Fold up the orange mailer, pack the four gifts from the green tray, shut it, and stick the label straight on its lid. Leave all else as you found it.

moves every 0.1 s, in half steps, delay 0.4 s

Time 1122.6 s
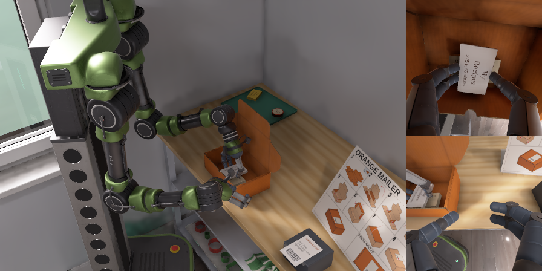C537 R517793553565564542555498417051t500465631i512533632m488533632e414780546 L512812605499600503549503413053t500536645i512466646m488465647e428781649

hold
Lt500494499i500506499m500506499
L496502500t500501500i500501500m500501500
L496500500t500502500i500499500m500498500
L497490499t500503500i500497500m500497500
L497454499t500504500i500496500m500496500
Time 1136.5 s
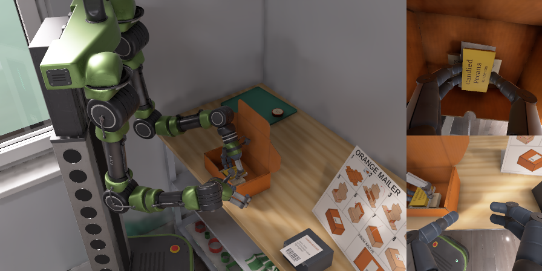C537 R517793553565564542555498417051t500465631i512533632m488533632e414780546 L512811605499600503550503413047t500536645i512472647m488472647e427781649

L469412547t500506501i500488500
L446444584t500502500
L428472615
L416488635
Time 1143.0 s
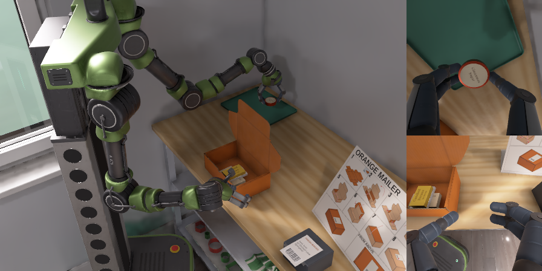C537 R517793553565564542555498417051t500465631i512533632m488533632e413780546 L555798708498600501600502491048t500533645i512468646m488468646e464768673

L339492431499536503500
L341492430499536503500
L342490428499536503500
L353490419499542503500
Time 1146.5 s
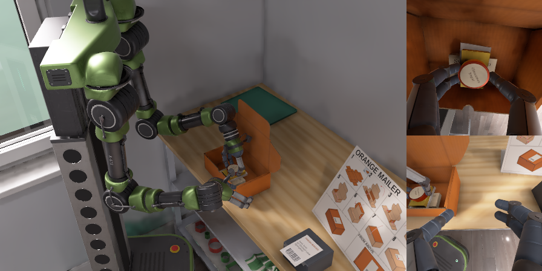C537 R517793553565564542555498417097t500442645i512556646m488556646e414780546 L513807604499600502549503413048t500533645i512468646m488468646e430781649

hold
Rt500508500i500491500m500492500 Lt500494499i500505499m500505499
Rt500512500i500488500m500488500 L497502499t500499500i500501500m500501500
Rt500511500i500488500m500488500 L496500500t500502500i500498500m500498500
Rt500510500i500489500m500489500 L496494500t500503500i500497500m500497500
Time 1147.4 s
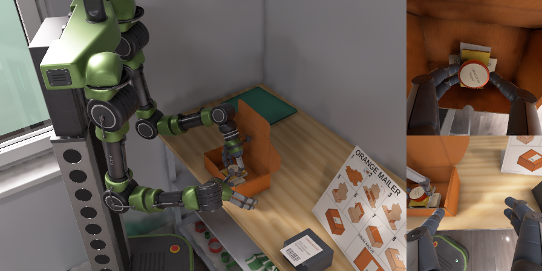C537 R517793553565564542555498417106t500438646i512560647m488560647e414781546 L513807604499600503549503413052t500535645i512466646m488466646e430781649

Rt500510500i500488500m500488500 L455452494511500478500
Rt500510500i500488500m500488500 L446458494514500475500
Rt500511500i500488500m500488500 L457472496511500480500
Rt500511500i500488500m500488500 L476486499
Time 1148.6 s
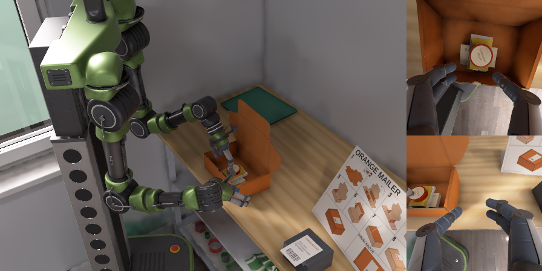C537 R517793553565564542555498417040t500471646i512528647m488528647e414781546 L504795603514598511550503413066t500542645i512460646m488459646e423781651

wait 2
R498496501 L498496501
R498486501e502488499 L498486501e500488500
R498472501e500472500 L498472501e500472500
R498456501e500456500 L498456501e500456500
R498442501e502450499 L498442501e502448499
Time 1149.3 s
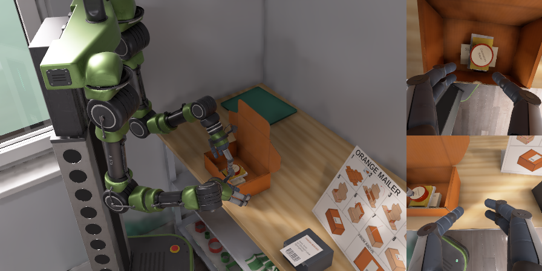C537 R517793553565564542555498417038t500472646i512527647m488527647e413780546 L504795603514598511550503413066t500542645i512460646m488459646e423781651

R498434501e504446499 L498434501e505446496
R498436501e504446499 L498436501e504446499
R498442501e502446499 L498442501e502446499
R498446501e500446500 L498446501e500446500
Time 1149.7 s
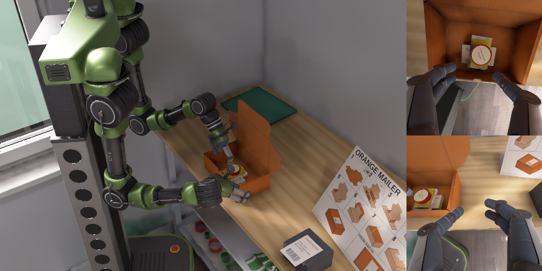C537 R517786553565564542555498417038t500472646i512527647m488527647e414775546 L504788603514598511550503413066t500542645i512460646m488459646e423775651

R498444501e502446499 L498444501e500446500
R498444501e500446500 L498444501e500446500
R498444501e502446499 L498444501e500446500
R498446501e500446500 L498446501e500446500
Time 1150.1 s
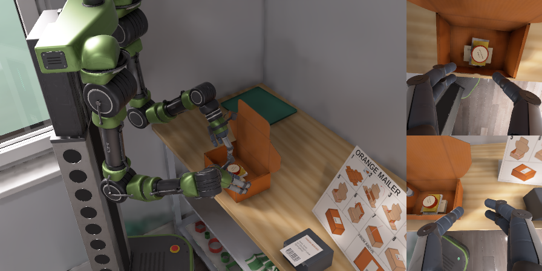C537 R517776553565564542555498417038t500472646i512527647m488527647e414765546 L504778603514598511550503413066t500542645i512460646m488459646e423766651

R498446501e500446500 L498446501e500446500
R498446501e500446500 L498446501e498446501
R498450501e498446501 L498452501e496446501
R498462501e496450501 L498464501e493450505
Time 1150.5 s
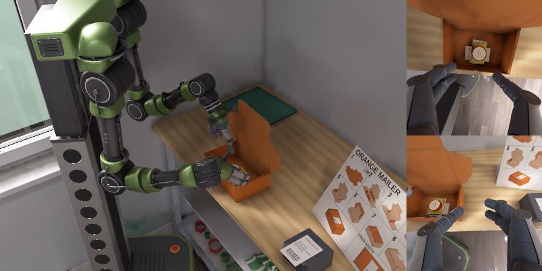C537 R517767553565564542555498417038t500472646i512527647m488527647e414756546 L504769603514598511550503413066t500542645i512460646m488459646e423757651

R498478501 L498478501
hold
L498496501
hold
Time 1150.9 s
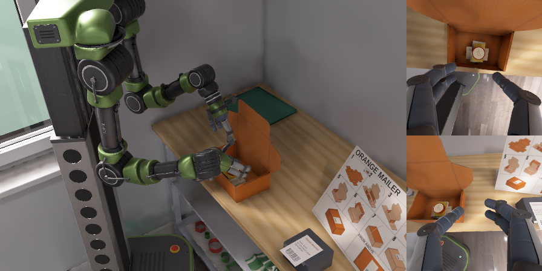C537 R517759553565564542555498417038t500472646i512527647m488527647e414747546 L504761603514598511550503413066t500542645i512460646m488459646e423748651

hold
B500498503
B499491513
B498480527
B497469542
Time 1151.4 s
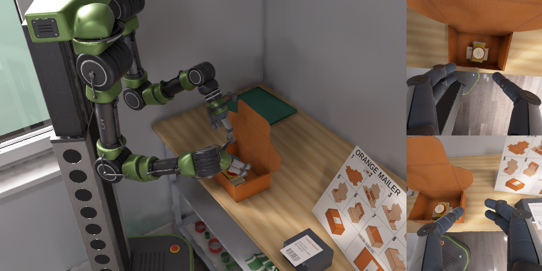C537 R517758553565564542555498417038t500472646i512527647m488527647e414745546 L504760603514598511550503413066t500542645i512460646m488459646e423746651

B497460554
B496453563
B496449568
B497448571
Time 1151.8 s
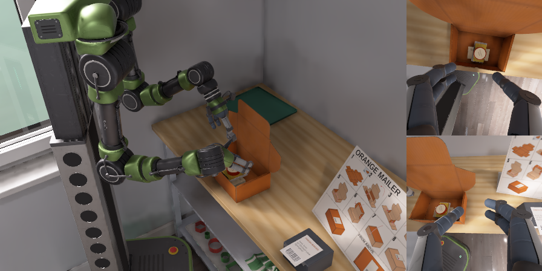C537 R520757555562564546562497421038t500472646i512527647m488527647e417745539 L502760604513599512556502417066t500542645i512460646m488459646e418746645

B497450570
B497454564
B497459556
B498467545
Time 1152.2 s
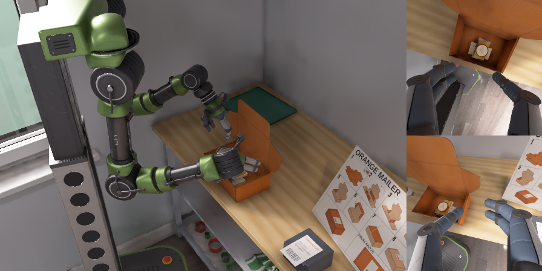C537 R526758556551563558576498435038t500472646i512527647m488527647e428745521 L499759601510598515572503431066t500542645i512460646m488459646e408746625

B498477531
B499489516
hold
hold
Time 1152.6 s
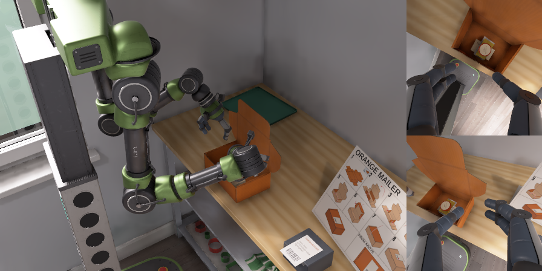C537 R531758560540563566586498449038t500472646i512527647m488527647e441745509 L497760599507598516583503444066t500542645i512460646m488459646e403746607

hold
hold
hold
hold
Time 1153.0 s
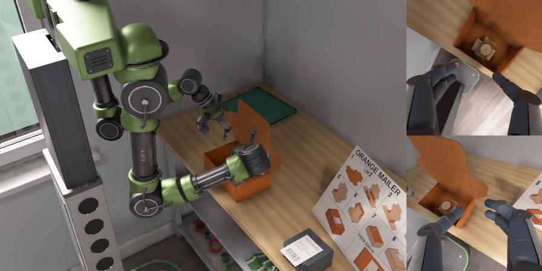C537 R531758562538564567588498452038t500472646i512527647m488527647e443745507 L496760600507598516584503447066t500542645i512460646m488459646e402746604

hold
hold
hold
R510512503504498499500 L488514535506522489500t500495500i500505500m500505500
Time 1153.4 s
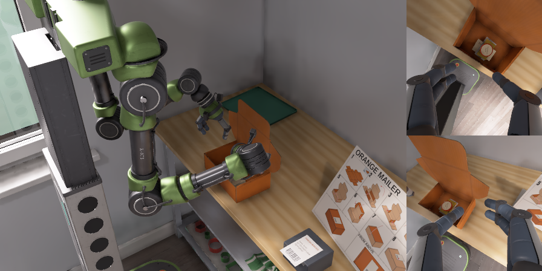C537 R532758561538564567588498452038t500472646i512527647m488527647e443745507 L496760600507598516584503446066t500542645i512460646m488459646e402746605

R524524501506494498500 L480530568513546478500t500488500i500512500m500512500
R534534499507492497500 L471542594518562469500t500488500i500512500m500512500
R537536500507492497500 L469544601518568465500t500497500i500502500m500502500
R537538500507492497500 L470546603518568465500t500487497i500510498m500510498
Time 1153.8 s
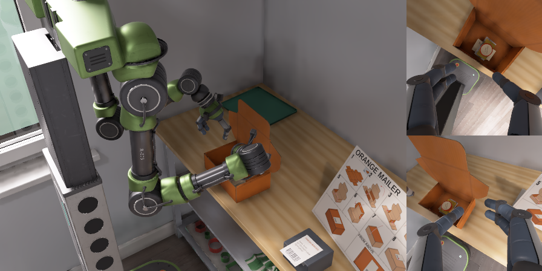C537 R532758562538563567588498452038t500472646i512527647m488527647e443745507 L496760601509598517583502444065t500542645i512460646m488460646e401746605

R537538500507492495500 L473546604520568464500t500498500i500501500m500501500
R537538500507492495500 L477544604520568464500t500488497i500511498m500510498
R539538500507492495500 L482542604519566462500t500502502i500500501m500500501
R541540501507492495500 L495540610518564458500t500494499i500505499m500505499
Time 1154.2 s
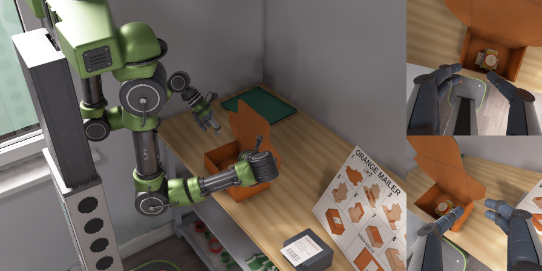C537 R538764562536559572590499456038t500472646i512527647m488527647e449746508 L492767618533593518556496417045t500531645i512469646m488469646e385745601

R544542502509492494500 L508538615514560454500t500504502i500497501m500498501
R546544501509490494500 L524536624510556449500t500503501
R546546503509490494500 L538532627506552446500
R542542513509486494500 L549526612504548447500
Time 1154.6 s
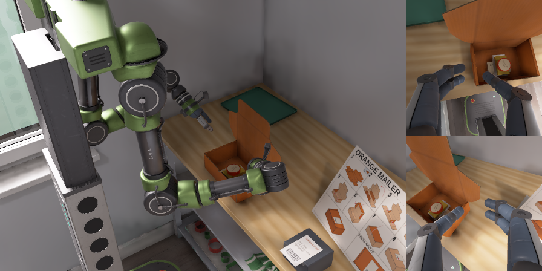C537 R545771562533555576592498461038t500472646i512527647m488527647e457746509 L490775635558581509519497402033t500525644i512475646m488475646e387745595

R536536526510484494500 L556520585501542450500
R525524546514478492500 L562512542501536459500
R517512558516476491500 L564506504500530468500
R508502546512482493500 L547500488501520480500
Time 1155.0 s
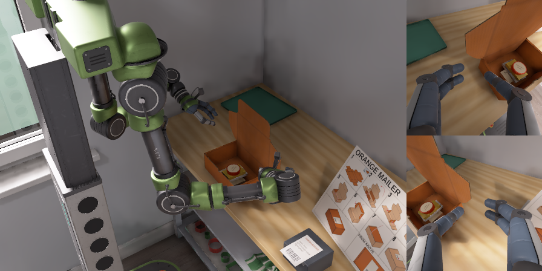C537 R553779563530550581594497467038t500472646i512527647m488527647e467745509 L496781656580559489487500401037t500528645i512473646m488474646e403746609

hold
R499498507 L506498493501504497500
hold
hold
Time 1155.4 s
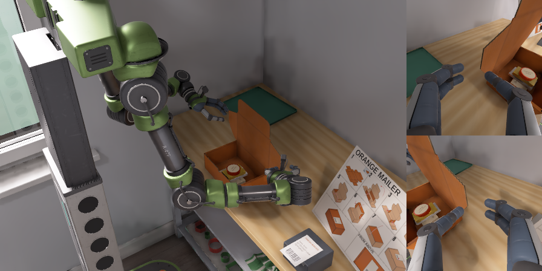C537 R557782572521542588598495479038t500472646i512527647m488527647e477743511 L507782660587541473469505405037t500528645i512473646m488474646e413743623

hold
hold
hold
hold
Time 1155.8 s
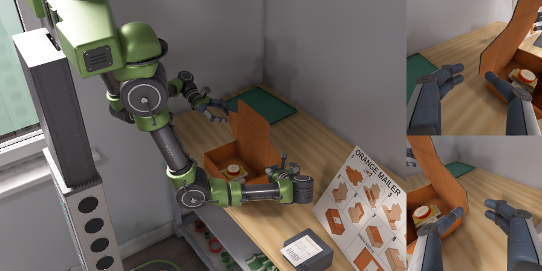C537 R557782573520541589598495480038t500472646i512527647m488527647e478743511 L508782659587540472467505406037t500528645i512473646m488474646e414743623

R499498498 L500498500
hold
R499500498
hold
hold
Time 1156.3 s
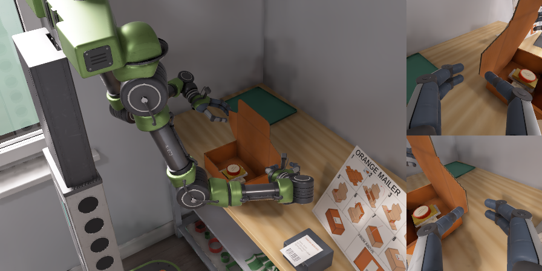C537 R557782573520541589598495480038t500472646i512527647m488527647e478743511 L508782659587540472467505406037t500528645i512473646m488474646e414743623

hold
R492498512501496502500t500505500i500495500m500496500 L505498485498502501500t500496500i500504500m500503500
R485498528501494504500t500506500m500495500 L513498473496506501500m500504500
R479498539501492504500t500506500i500494500m500495500 L517500463496508501500t500496500i500505500
R479498539501490504500t500506500i500494500m500495500 L520500464496508501500t500496500i500504500m500504500
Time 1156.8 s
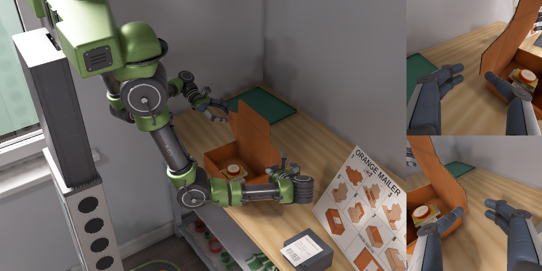C537 R557782573520541589598495480038t500472646i512527647m488527647e478743511 L508782659587540472467505406037t500528645i512473646m488474646e414743624

R483498528t500506500i500495500m500495500 L513500473496506501500t500496500i500504500m500504500
Rt500506500i500494500m500495500 L505498485498504501500t500496500i500504500m500504500
Rt500506500i500494500m500495500 L500498494t500496500i500504500m500504500
Rt500506500i500494500m500495500 Lt500496500i500504500m500504500
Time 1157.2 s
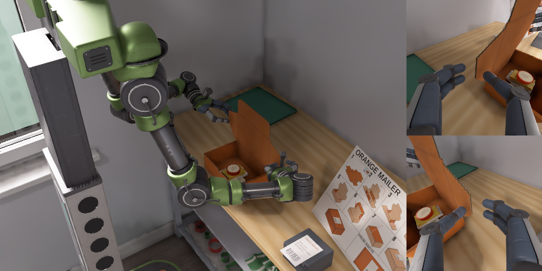C537 R555782577517541590599497483027t500478646i512522647m488522647e479743512 L510782655586541468464503407030t500524645i512477646m488477646e415743623

Rt500504500i500494500m500495500 Lt500496500i500504500m500504500
Rt500500499i500494500m500495500 Lt500496500i500504500m500504500
Ri500494500m500495500 Lt500496500i500504500m500504500
Ri500494500m500494500 Lt500496500i500504500m500504500
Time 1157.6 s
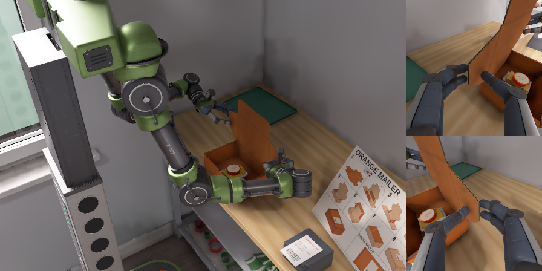C537 R553782580514540590599498486015t500484646i512515647m488517647e479743513 L512782652585541466462502408021t500519645i512482646m488481646e416743623

Ri500494500m500494500 Lt500496500i500504500m500504500
R497500497500502500500m500494499 L497498497500498500500t500496500i500505500m500504500
R484500493503512501500t500504499i500497498m500496498 L487498490499488498500t500501500m500499500
R470500490504524500500t500513495i500492495m500492495 L477500479496476495500t500501500i500505500m500499500
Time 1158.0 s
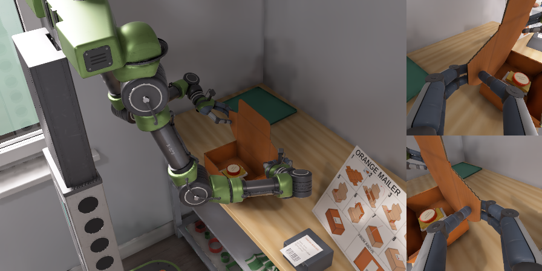C537 R553782580514540590599498486008t500485645i512509647m488512647e479742513 L512782652585541466462502408012t500515645i512486646m488486646e416743623

R451500492509538501500t500520491i500487493m500487493 L468500463495460493500i500505500
R440498496510552498500t500519490i500487493m500485492 L465498451496448489500i500505500
R433498505512562497500i500487493m500484492 L469498439497438488500t500493497i500504498m500507498
R432498514509568496500t500517492 L478498434498434490500t500485493i500509495m500513495
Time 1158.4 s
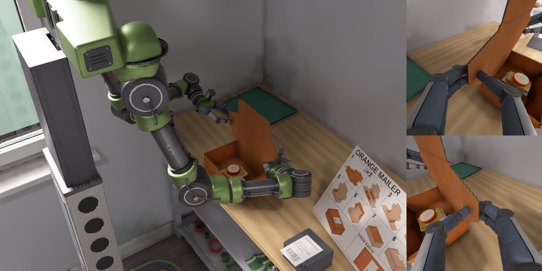C537 R552782580517540590598498482004t500485645i512504646m488508647e474744512 L511782652586540469465502406007t500513645i512491646m488486647e412744619

R437498525509566496500t500516493m500484493 L490498433499434492500t500480490i500514492m500517493
R440498533509560496500t500515493i500486492 L499498434501438491500t500486493i500516491m500517492
R448502536509552494500i500484492m500488495 L505502438502448488500t500488495i500518491
R453508532508542493500m500491496 L503506443503458486500
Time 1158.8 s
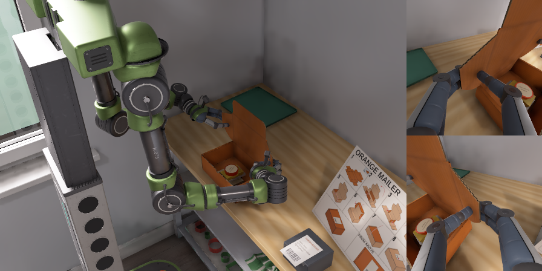C537 R544782580543535583589499454000t500490643i512503645m488508646e448746507 L507782644593535495495501400003t500511644i512494647m488487647e395746600

R454518520509528490500t500517491m500493497 L493516451503472486500
R455528507510514487500 L484526461505484485500i500518490m500513495
R459538495511508485500i500483493m500494498 L477538468506490483500t500487493i500519490m500510497
R461546490511504485500 L472548474508492482500
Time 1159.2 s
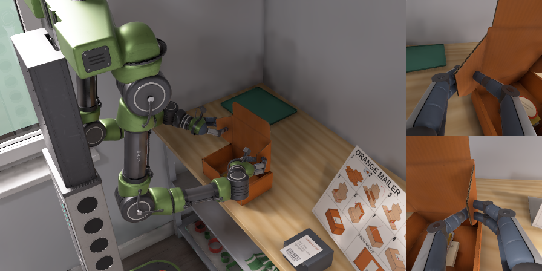C537 R535782584570531564568500426000t500489644i512506646m488503644e433743497 L506782635591531528529500404000t500506642i512493646m488489645e378743592

R467552487511504485500 L470556484509492484500
R473554487509506486500 L473560491509492486500t500485492i500515494m500511495
R484550487507510486500 L477560501507488486500
R492544486506512487500i500478489 L481554506506486489500
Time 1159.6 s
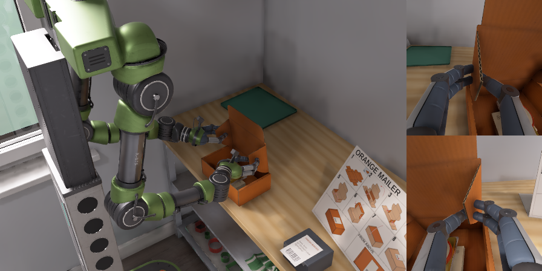C537 R529785584580521557558500419000t500489644i512508646m488504645e431741491 L504785629590520539539500408000t500507643i512493645m488492645e372741594

R496530491 L486540508
R499516496500504496500i500481490m500492496 L492526507502494499500
hold
Ri500483492m500490495 L499512503
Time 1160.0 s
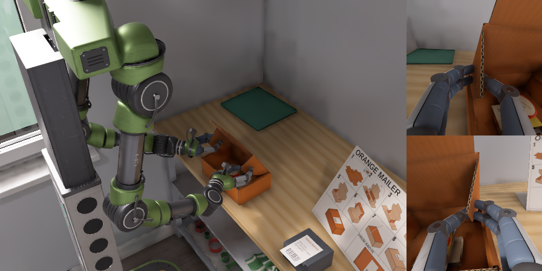C537 R525793581584510553554501416000t500490644i512506646m488504645e432742490 L499792627589509544545500411000t500508643i512493645m488492645e372741596

hold
hold
L498510501t500492496i500507498m500505498
Lt500501500i500501500m500501500
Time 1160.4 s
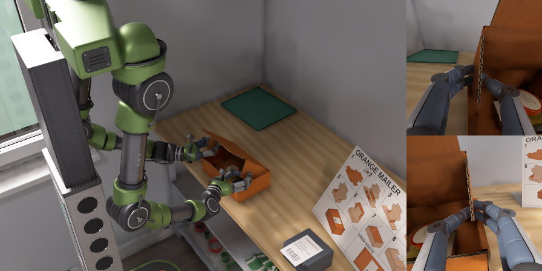C537 R525796579586507551551500414000t500490643i512504645m488505646e433742490 L497795628588505548548500412000t500508644i512494645m488493645e373742597

L497508499t500501500i500499500m500498500
L499506498t500502500i500497500m500497500
L501500497t500503500i500496500m500496500
L496496495t500509500i500491500m500491500
Rt500515493i500482491 L478496483498502505500t500517501i500481501m500482501
L458496471496506510500t500520501i500479501m500480501
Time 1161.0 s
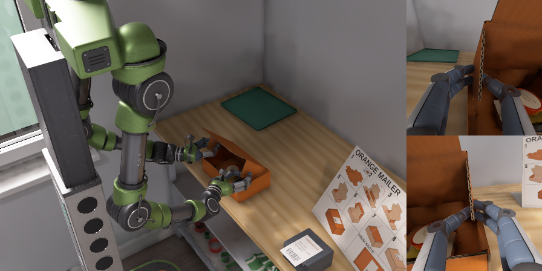C537 R525796580586507551551500414000t500491643i512505645m488505646e433742491 L497796628587507548548500412001t500510644i512492646m488492645e373742597

L444496462494508513500m500484501
L439494460495508515500
L440484468499508524500
L444474484505508533500
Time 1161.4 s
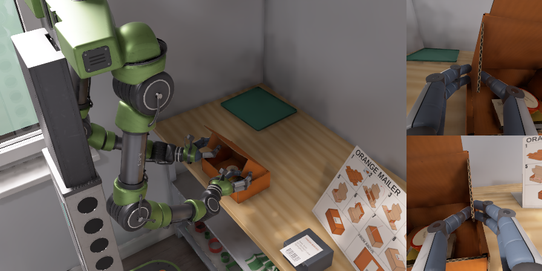C537 R525796580586507551551500414000t500490643i512505646m488505646e433742490 L495796626588509547548500412024t500521645i512480646m488480646e369740596

L454462503510506537500
L464456519516504539500
L474452528519502542500
L479450532522502545500
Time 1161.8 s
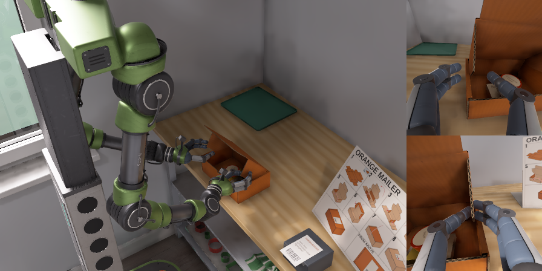C537 R525796580586507551551500414000t500490643i512505646m488505646e433742491 L485794620588520543543503410047t500533645i512468647m488468646e357735594

L481438533526504550500
L484426536529506557500
L493406537534510564500
L506384536538512569500
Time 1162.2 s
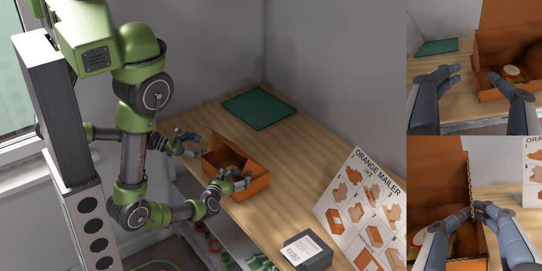C537 R525796580586507551551500414000t500490644i512505645m488505646e433742491 L480787622583536542537521409048t500533645i512468647m488468646e351731587

L520372529542516567500
L530372516542520563500
L543390489542524550500
L556416458537532533500
